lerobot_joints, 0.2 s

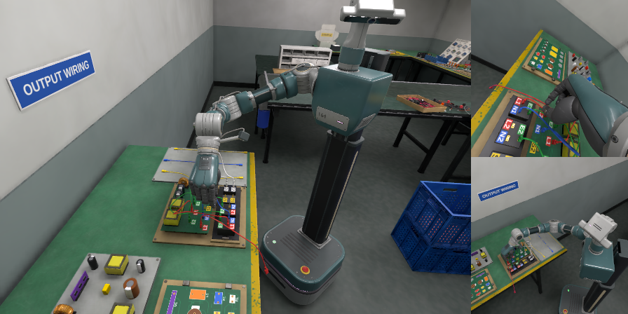R joints 65 27 -59 83 68 -64 5, 637 16 924, -4 13 -99, 73 68 7, 0, tips 16 40 123, 16 56 124, 6 43 74, -10 40 65, -21 39 59. Torso joints 654. Base. Camera 942 457 1425, -55 -64 -54, -78 62 5
{"j1.pos": 65.5, "j2.pos": 26.8, "j3.pos": -58.7, "j4.pos": 82.6, "j5.pos": 68.5, "j6.pos": -64.0, "j7.pos": 5.3, "grip.pos": 0, "thumb_x.pos": 15.5, "thumb_y.pos": 39.5, "thumb_z.pos": 123.2, "index_x.pos": 16.3, "index_y.pos": 55.9, "index_z.pos": 124.0, "middle_x.pos": 6.5, "middle_y.pos": 43.4, "middle_z.pos": 73.7, "ring_x.pos": -10.1, "ring_y.pos": 40.3, "ring_z.pos": 65.1, "little_x.pos": -21.3, "little_y.pos": 39.1, "little_z.pos": 59.2, "t1.pos": 654.0, "forward.pos": 0.0, "left.pos": 0.0, "turn_left.pos": 0.0}

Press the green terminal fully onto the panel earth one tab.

{"j1.pos": 62.4, "j2.pos": 27.4, "j3.pos": -59.7, "j4.pos": 85.8, "j5.pos": 65.8, "j6.pos": -62.4, "j7.pos": 7.8, "grip.pos": 1, "thumb_x.pos": 14.5, "thumb_y.pos": 34.8, "thumb_z.pos": 125.0, "index_x.pos": 15.5, "index_y.pos": 58.6, "index_z.pos": 125.8, "middle_x.pos": 6.5, "middle_y.pos": 43.4, "middle_z.pos": 74.0, "ring_x.pos": -9.9, "ring_y.pos": 40.6, "ring_z.pos": 65.7, "little_x.pos": -21.5, "little_y.pos": 39.4, "little_z.pos": 59.4, "t1.pos": 653.9, "forward.pos": 0.0, "left.pos": 0.0, "turn_left.pos": 0.0}
